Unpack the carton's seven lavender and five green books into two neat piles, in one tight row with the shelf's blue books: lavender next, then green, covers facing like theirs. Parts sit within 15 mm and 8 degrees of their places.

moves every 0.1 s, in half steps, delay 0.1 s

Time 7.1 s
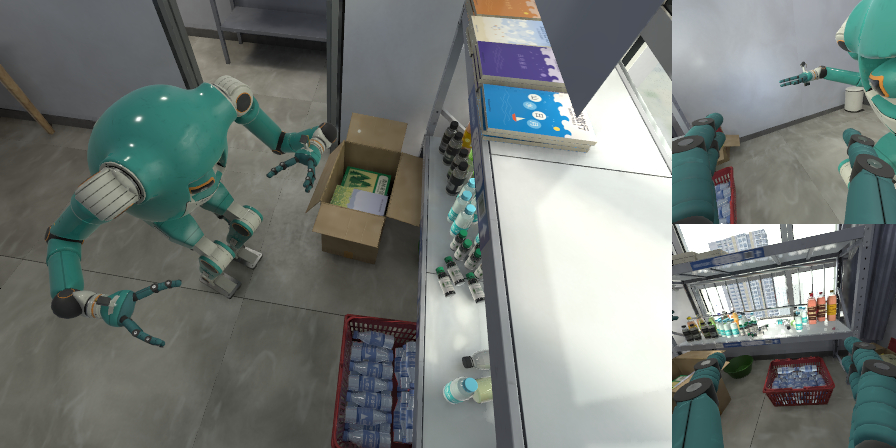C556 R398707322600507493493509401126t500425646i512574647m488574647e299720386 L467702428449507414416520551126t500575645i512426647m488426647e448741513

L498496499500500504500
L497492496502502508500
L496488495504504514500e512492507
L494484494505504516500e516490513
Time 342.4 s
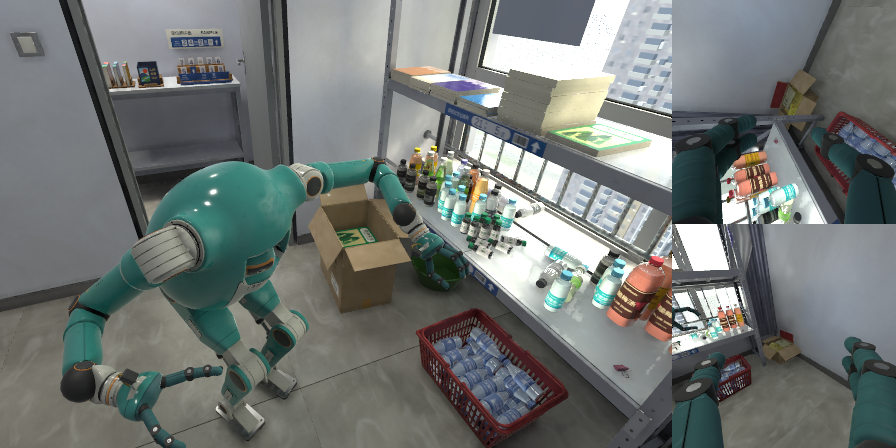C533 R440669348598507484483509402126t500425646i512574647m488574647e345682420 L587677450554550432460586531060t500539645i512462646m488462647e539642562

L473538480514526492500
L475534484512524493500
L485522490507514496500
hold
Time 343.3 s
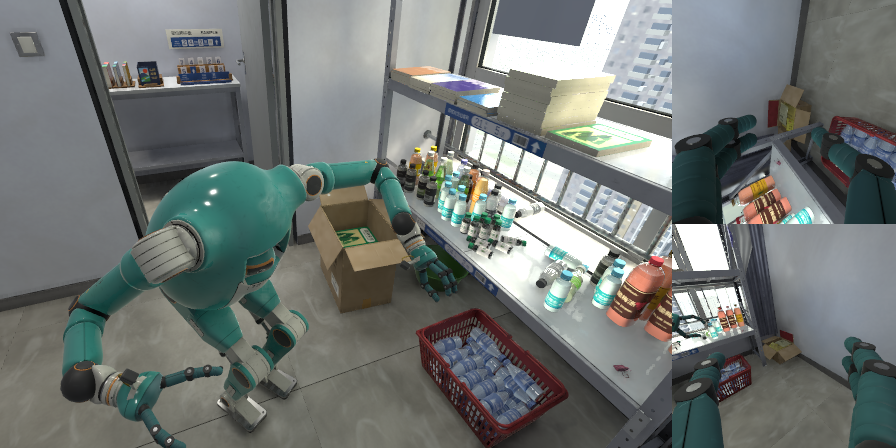C533 R440669348598507484484509402126t500425646i512574647m488574647e345682420 L581685446544554428472584546060t500539645i512462646m488462647e541643561

B492512509
B490516513
L498500501 B487519516
B485522518
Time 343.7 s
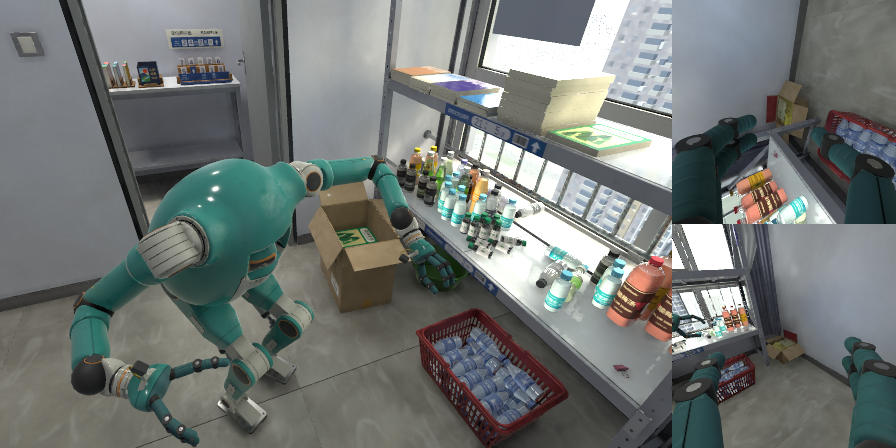C533 R443669355599507487486509401126t500425646i512574647m488574647e347682424 L582685456546554429471584545060t500539645i512462646m488462647e538643570

B483526520
B481529523
L501500502 B480531525
B478533527
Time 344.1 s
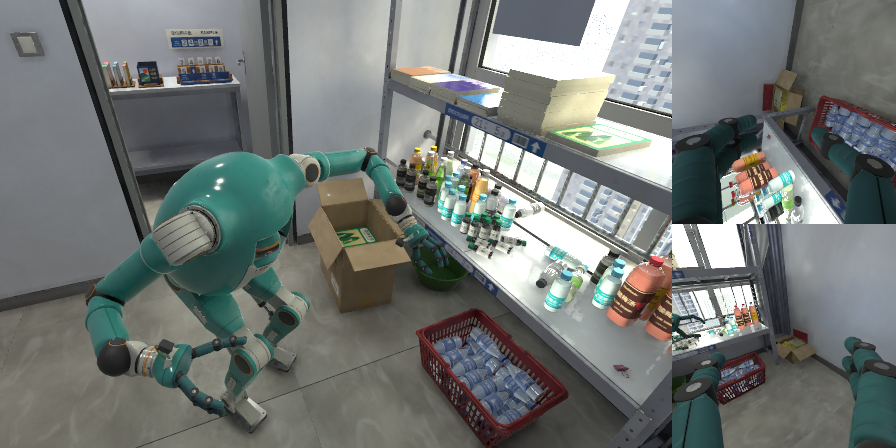C533 R451669370599507493492509401126t500425646i512574647m488574647e350682432 L583685480550554432468584543060t500539645i512462646m488462647e532643590

B477534528
B476535529
B475536530
B475537530
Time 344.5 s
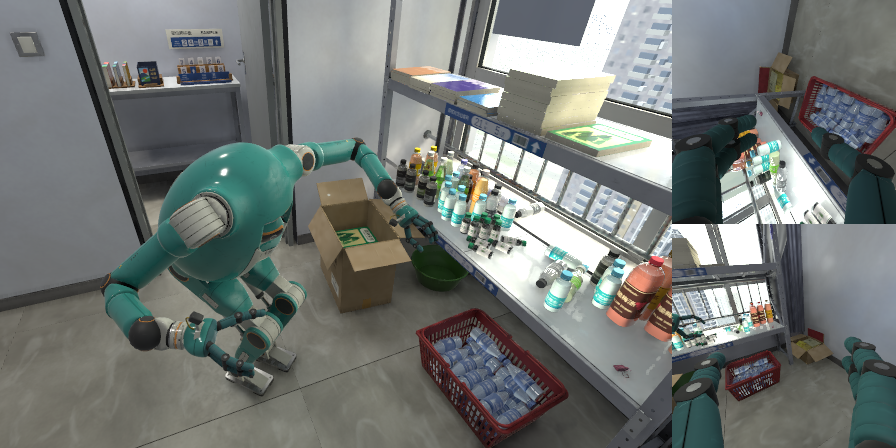C533 R459669391600507502501509400126t500425646i512574647m488574647e353682444 L581685511556554437464584540060t500539645i512462646m488462647e521643617

B475537530
B476536529
B477535529
B477534528
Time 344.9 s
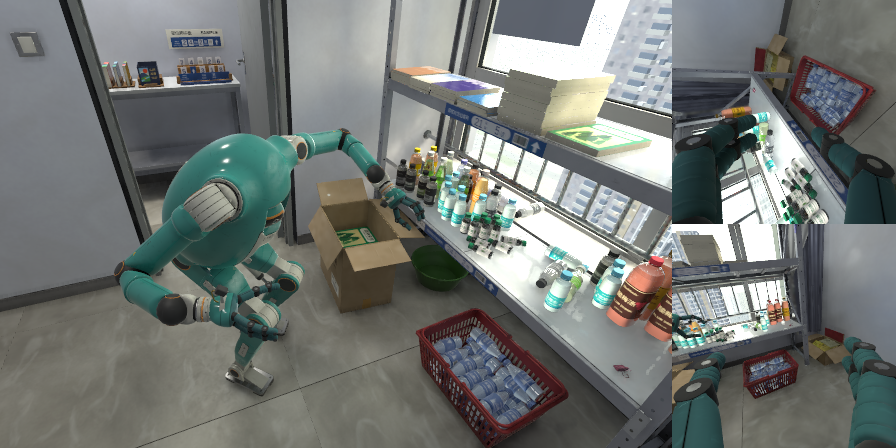C533 R466669414599507511510509401126t500425646i512574647m488574647e356682457 L577685546562554442461584537060t500539645i512462646m488462647e507643645

B478533526
B480530524
B482527522
B484524520
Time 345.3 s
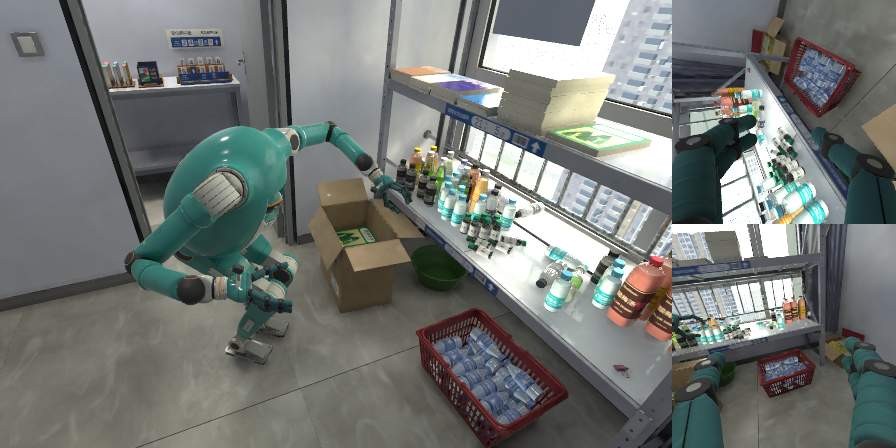C533 R470669435598507519518509402126t500425646i512574647m488574647e357682469 L570685575566554447458584533060t500539645i512462646m488462647e492643669

B486522517
B488518514
B491514512
B494510509
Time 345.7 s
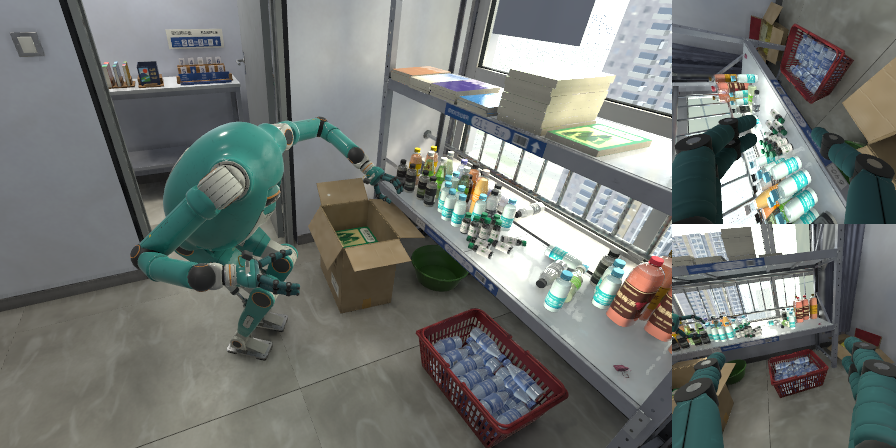C533 R472669449597507524523509403126t500425646i512574647m488574647e357682477 L564685595569554451456584531060t500539645i512462646m488462647e481643684

B496507505
hold
hold
hold
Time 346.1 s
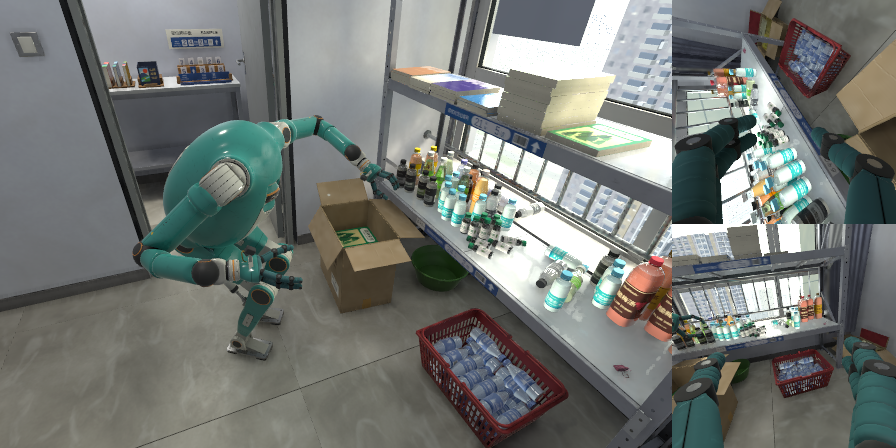C533 R473669454596507526525509404126t500425646i512574647m488574647e357682480 L562685601570554452456584530060t500539645i512462646m488462647e478643689

hold
hold
L479524532504488507500t500504500i500496500m500496499
L458546561508476514500t500513500i500487500m500487499
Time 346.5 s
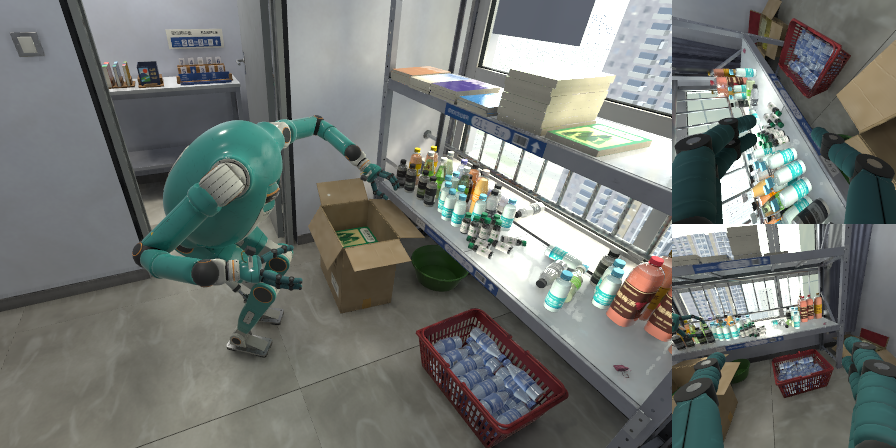C533 R473669454596507526525509404126t500425646i512574647m488574647e357682480 L562685601570554452456584530060t500539645i512462646m488462647e478643688

L450554572509472518500t500520500i500480500m500480500
L453554573509472518500t500525500i500475500m500478500
L453556573509474518500t500519500i500478499m500481500
L453556573508474519500t500511500i500486499m500485499
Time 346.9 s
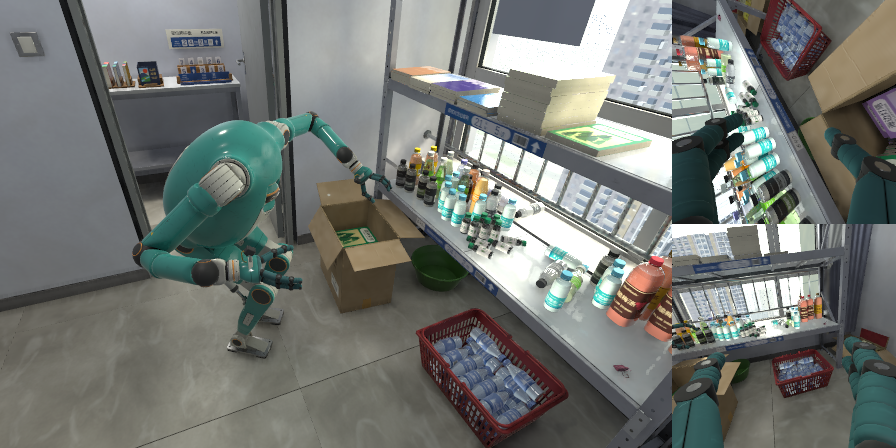C533 R473669454596507526525509404126t500425646i512574647m488574647e357682480 L552697616570565470440576525098t500558646i512443647m488444647e470639693

L453554573506472520500t500507500
L453554573506472520500t500505499i500498500
L453556573503472519500m500499500
L453556573503472519500t500501500
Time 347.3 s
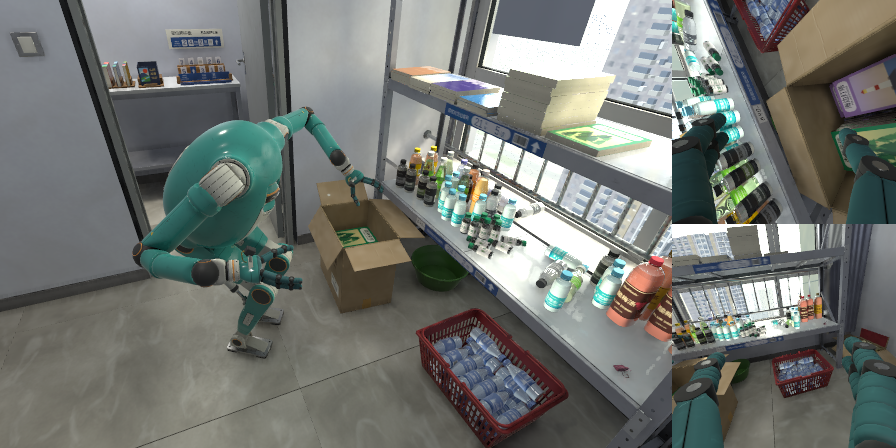C533 R473669454596507526525509404126t500425646i512574647m488574647e357682480 L541709633564576487425565515125t500572646i512429646m488429646e464634695

L453556573504474520500
L455554572501474520500t500499500
L453556573500472521500t500499500
L453556573500472521500
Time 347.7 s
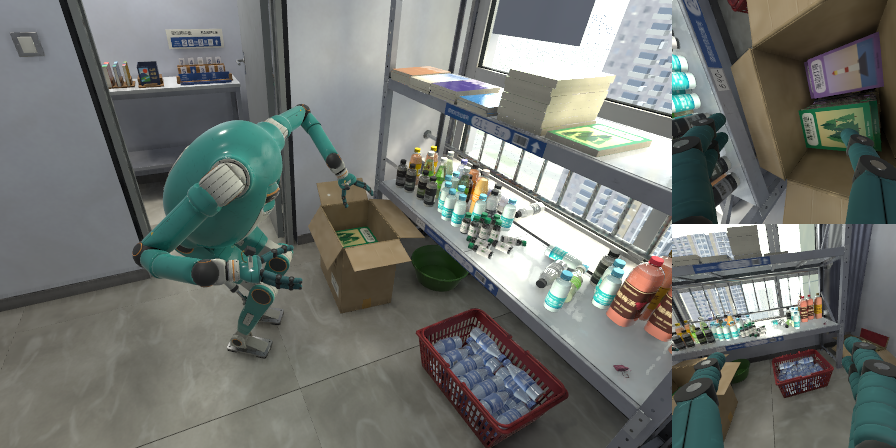C533 R473669454596507526525509404126t500425646i512574647m488574647e357682480 L531722649553585500415553500126t500573646i512429646m488429646e459632697

L454556575497474520500
L455558572497474520500
L461562562498476517500
L470568550497482515500
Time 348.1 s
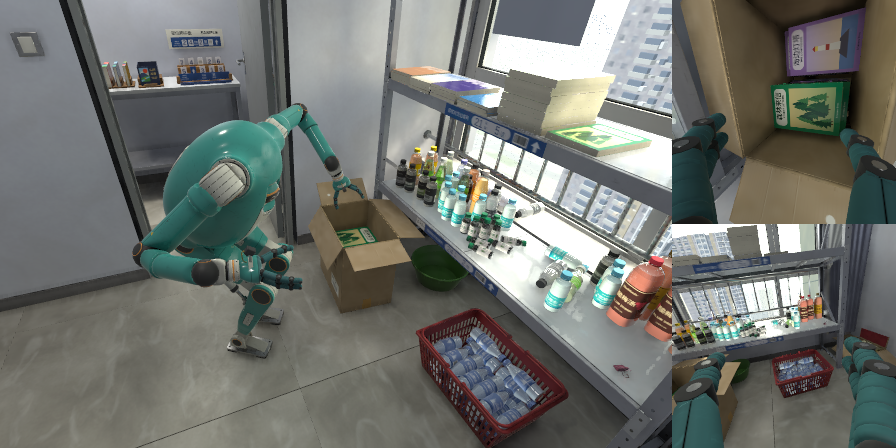C533 R473669454596507526525509404126t500425646i512574647m488574647e357682480 L520735666538592508410539480126t500572645i512429646m488429646e455632698

L484578534497488511500
L493588517499494507500e491584491
L498594505498498505500e496590484
L502594499498500505500e498588479
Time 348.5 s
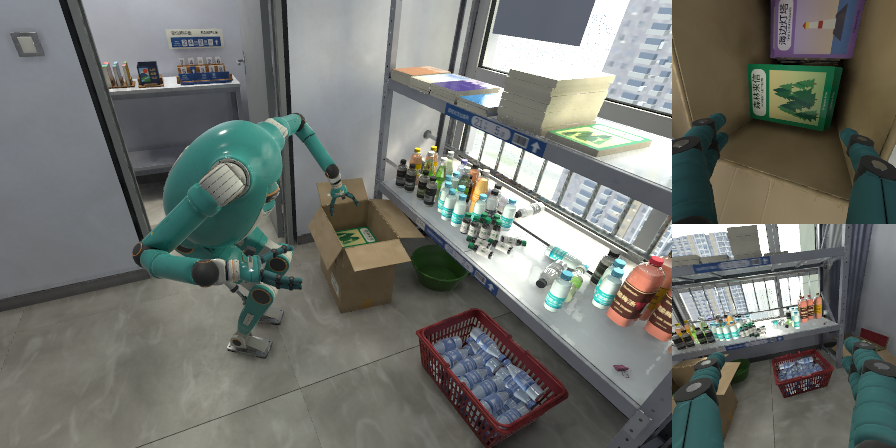C533 R473669454596507526525509404126t500425646i512574647m488574647e357682480 L515752674529595510410531470126t500572645i512429646m488429646e453645697

L502596499e501586472
L503594501499502503500
L503584501499502503500
L502572499499500503500
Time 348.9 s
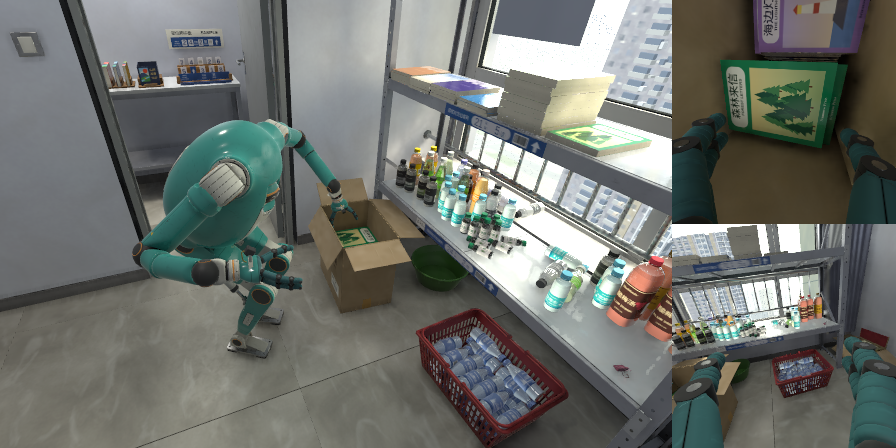C533 R473669454596507526525509404126t500425646i512574647m488574647e357682480 L516774674526596508408527471126t500572645i512429646m488429646e453664691

L500550500
L500528500
L501512502
L500506500
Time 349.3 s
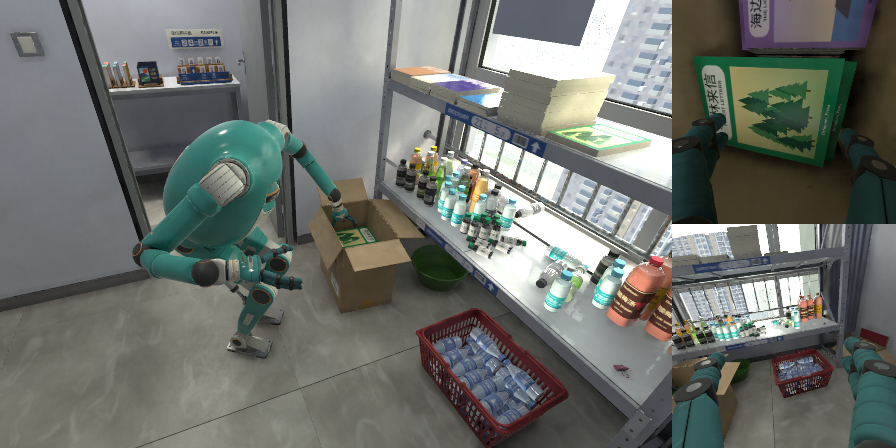C533 R473669454596507526525509404126t500425646i512574647m488574647e357682480 L516786674525597508408526470126t500572645i512429646m488429646e454674686

hold
hold
hold
L488512499498500505500
L478526496498500508500
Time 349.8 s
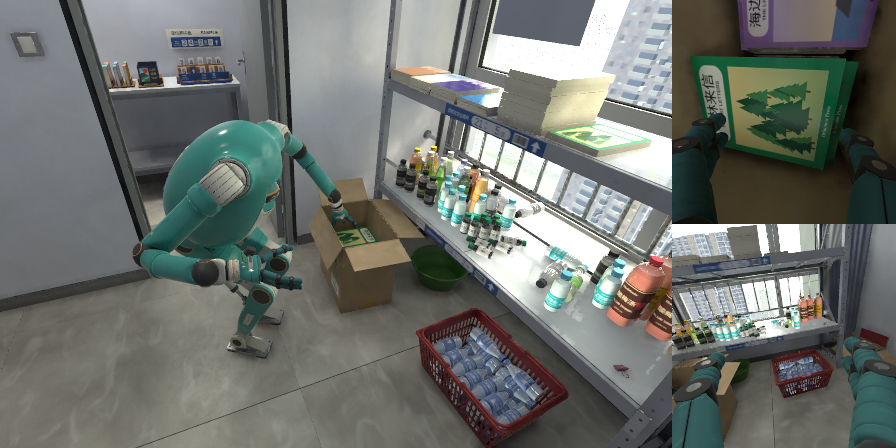C533 R473669454596507526525509404126t500425646i512574647m488574647e357682480 L516786673525596508408526470126t500572645i512429646m488429646e454674685

L475530495498500508500
L477530494498500508500
L487536498500500500500
L497540499502500492500
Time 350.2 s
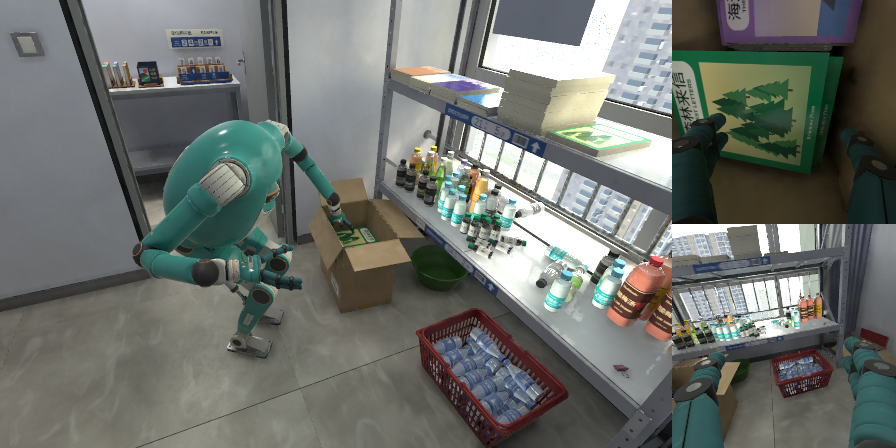C533 R473669454596507526525509404126t500425646i512574647m488574647e357682480 L511793673519598506407520470126t500572646i512429646m488429646e455677683

L500538500
L503532501
L510518501501500497500
L516502505502500495500
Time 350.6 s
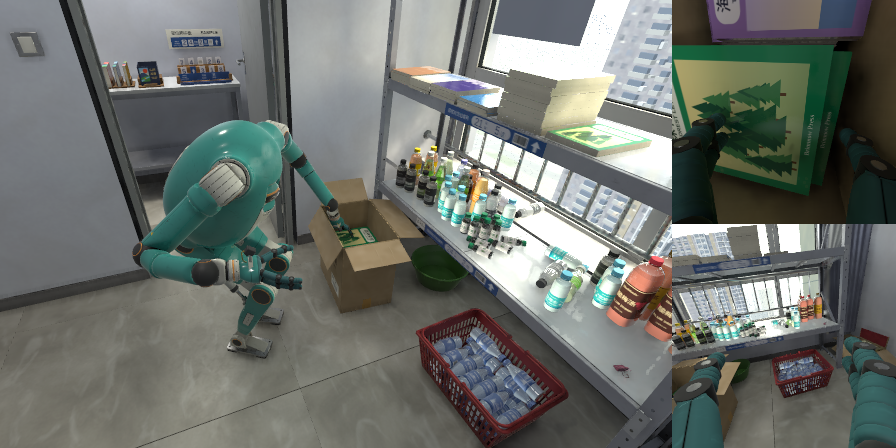C533 R473669454596507526525509404126t500425646i512574647m488574647e357682480 L510801673522597507407523470125t500572646i512429646m488429646e455684678

L523494508502500492500
L525492509503500489500
L530490509505500488500
L534488509504500486500t500492503
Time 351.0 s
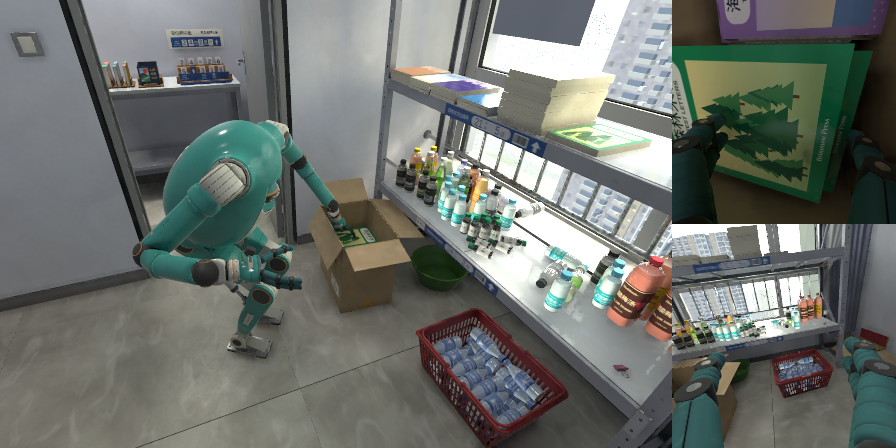C533 R473669454596507526525509404126t500425646i512574647m488574647e357682480 L514801674527596509409528470126t500579643i512429646m488429646e454685677

L534490509504500486500t500490504
L533490510503500489500t500488504
L524490507502502492500t500486505
Lt500482507
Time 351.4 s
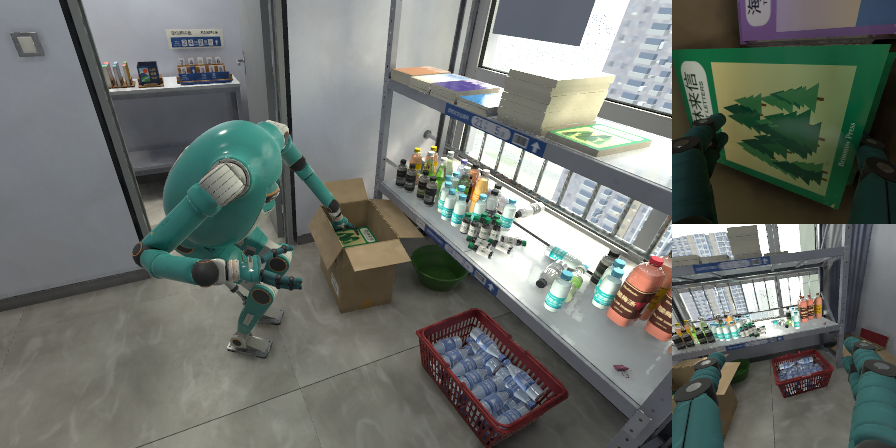C533 R473669454596507526525509404126t500425646i512574647m488574647e357682480 L519799675533594511411535471126t500582641i512429646m488429646e454686676

Lt500478508
Lt500476509
Lt500474509
L516488505t500472509
L515482503502500495500t500470509
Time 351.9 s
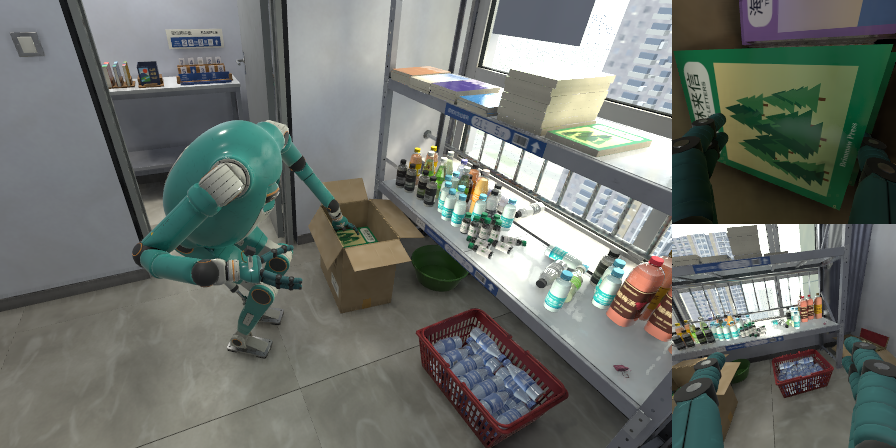C533 R473669454596507526525509404126t500425646i512574647m488574647e357682480 L519799675534593511411536471126t500582641i512429646m488429646e453686676

L515474503501500490500t500470509
L516464505504502486500t500469508
L521456505t500469508
L523450506502500492500t500468507
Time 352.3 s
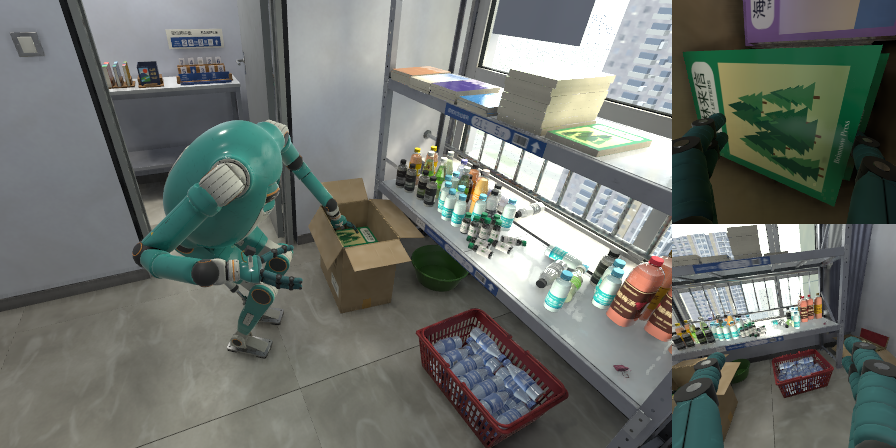C533 R473669454596507526525509404126t500425646i512574647m488574647e357682480 L517796675537592512412539472126t500578643i512429646m488429646e449685678

L526442506504502486500t500468507
L528436505506502481500t500467507e477476521
L531432506507502478500t500467507e471480518
L532432505507502476500t500466507e461488512
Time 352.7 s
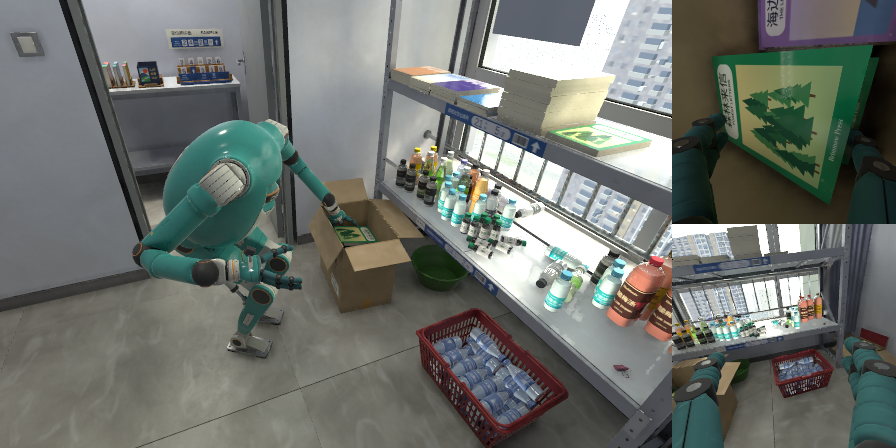C533 R473669454596507526525509404126t500425646i512574647m488574647e357682480 L517786675541590514414543472126t500576644i512429646m488429646e443680683

L530440504507500471500t500466507
L514456501507500471500
L501464497506500474500t500494501
L501462497507500476500t500504500
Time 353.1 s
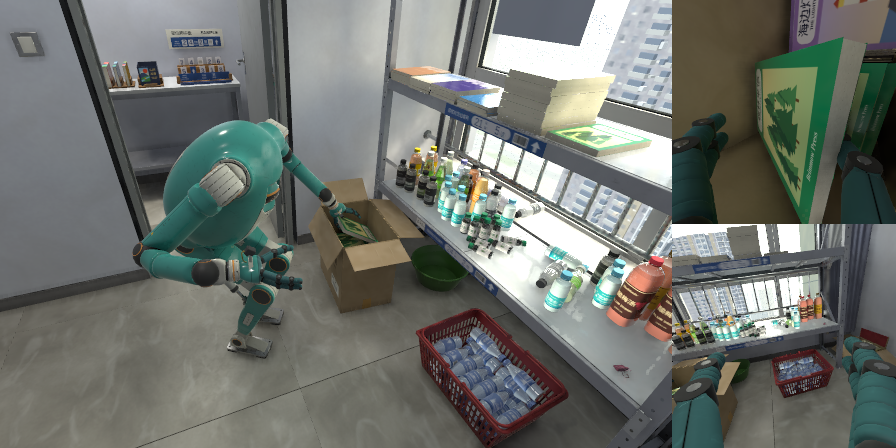C533 R473669454596507526525509404126t500425646i512574647m488574647e357682480 L521774676556581518423558475100t500546651i512429646m488429646e434679684

L499466498508500477500t500510499
L499468498507500478500t500514498
L499470498506500481500t500514497
L501470497505500479500t500513496
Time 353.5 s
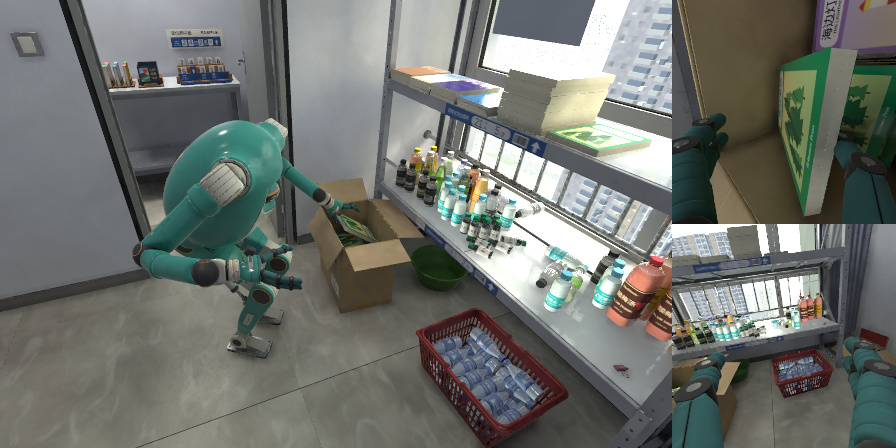C533 R473669454596507526525509404126t500425646i512574647m488574647e357682480 L521766676568570522434572479110t500556650i512429646m488429646e422683679

L504464498506500474500t500510496
L506456499509500470500t500507497
L504456500510500467500t500504498
L507460501511500465500t500501500
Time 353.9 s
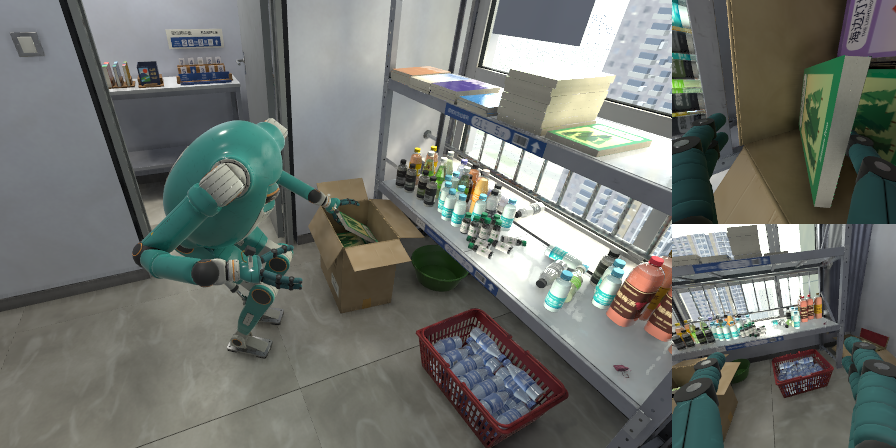C533 R473669454596507526525509404126t500425646i512574647m488574647e357682480 L521756676581552526451585484126t500574644i512429646m488429646e408691665

L507466501510500467500
L504474500510500472500t500497502
L500488500507500483500t500495502
L496500497503500494500t500494502
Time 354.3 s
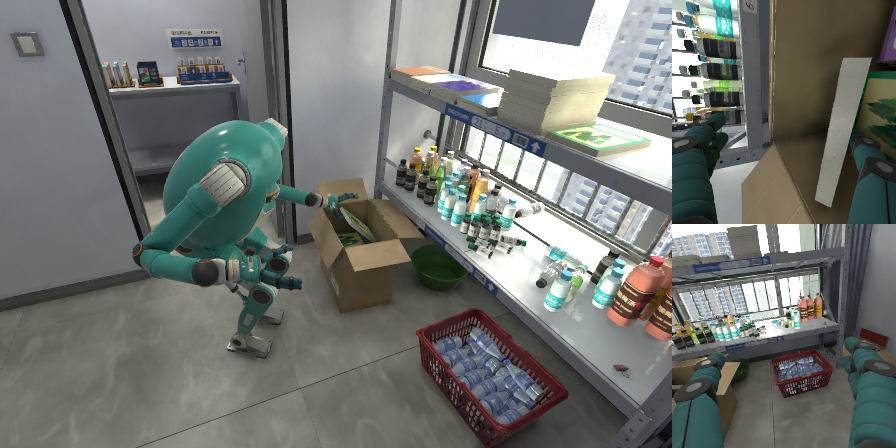C533 R473669454596507526525509404126t500425646i512574647m488574647e357682480 L522750676590533529469595490126t500577643i512429646m488429646e404701644

L500498500t500494503
Lt500494503
Lt500494503
Lt500494502
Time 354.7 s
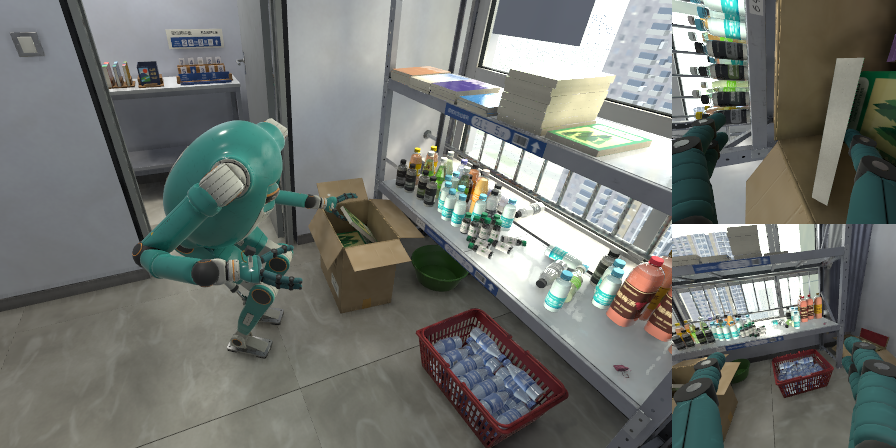C533 R473669454596507526525509404126t500425646i512574647m488574647e357682480 L521750676591530529471595491126t500574645i512429646m488429646e405704636

hold
Lt500497501i500502500m500502500
L505500502499500503500t500501500i500511500m500510500
L505506502498500508500i500512500m500512500
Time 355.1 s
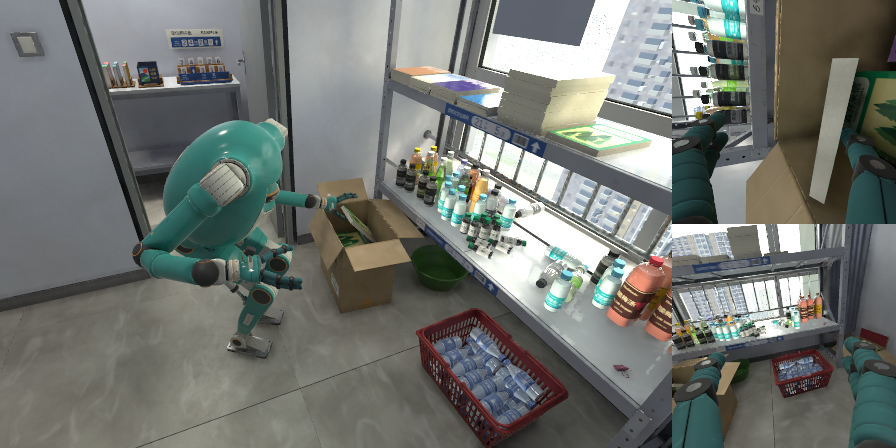C533 R473669454596507526525509404126t500425646i512574647m488574647e357682480 L521750676591530529471595491125t500572646i512430646m488430647e405704636

L505510502497500511500i500512500m500512500
L503514501495500512500t500499500i500512500m500512500
L504514500495500512500i500512500m500512500e517470573
L504514503496500514500i500512500m500512500
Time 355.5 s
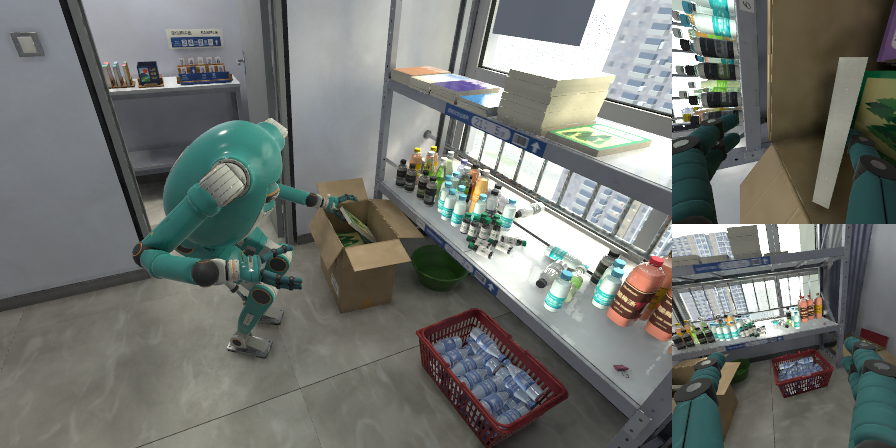C533 R473669454596507526525509404126t500425646i512574647m488574647e357682480 L522752676588539528463592488112t500576645i512447647m488446647e406696656

L504514503496500514500i500512500m500512500
L504514503496500514500i500512500m500512500
L506512503498500513500i500512500m500512500
L506512503498500513500i500512500m500512500
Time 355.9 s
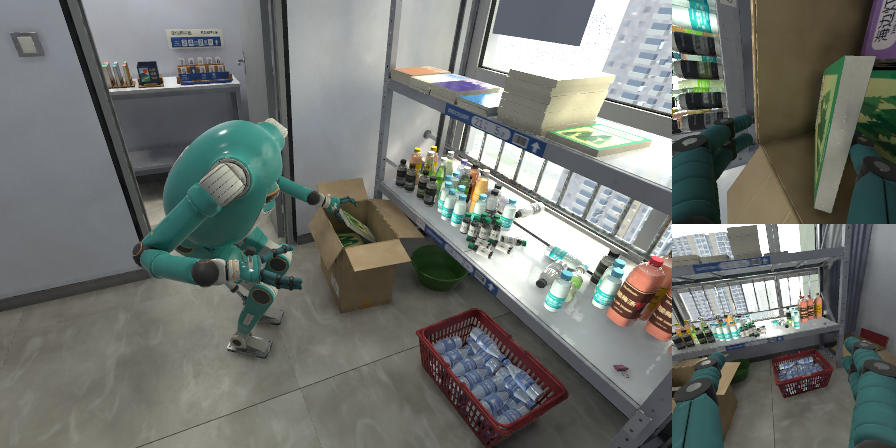C533 R473669454596507526525509404126t500425646i512574647m488574647e357682480 L523755677584547527455588485099t500575644i512459647m488459647e410692665

L506512503496500514500i500512500m500512500
L505512502496500514500t500487502i500501500m500501500
L505512502496500514500t500476503i500505498m500505498
L506512503496500514500t500466503i500512496m500512496
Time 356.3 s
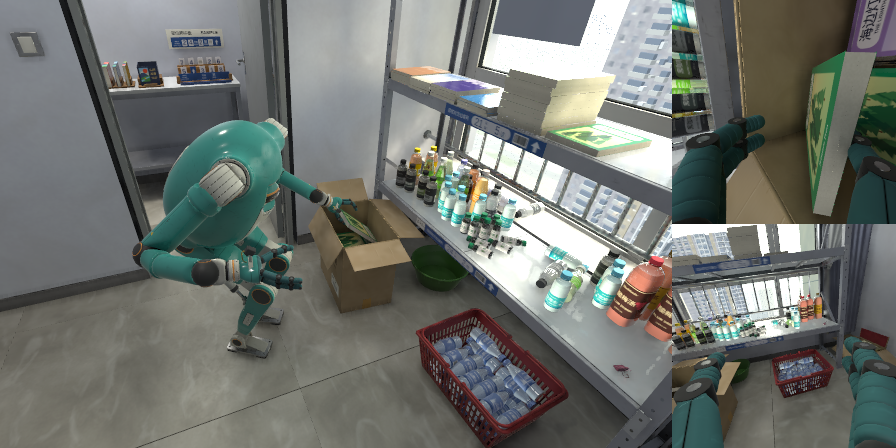C533 R473669454596507526525509404126t500425646i512574647m488574647e357682480 L524758677579556526447583483084t500573645i512471647m488471647e415688672

L506512503496500514500t500466501i500517495m500517495
L506510503497500511500
L512514505498500508500t500473493i500519495m500519495e532488517
L517520507t500473490i500522495m500523495e531502506
